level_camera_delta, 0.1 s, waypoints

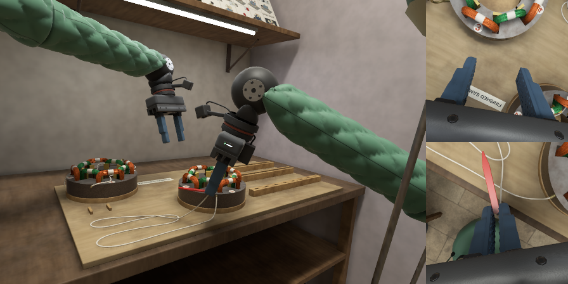R 8 174 511, -33 94 8, 22 0 98, 7. L -108 111 749, 28 94 -21, -61 0 -79, 50. Base. Camera 1115, 1 15 99, 100 -6 0

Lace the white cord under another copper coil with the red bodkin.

R536506498500528500493 L532509483500508500500 B500500500
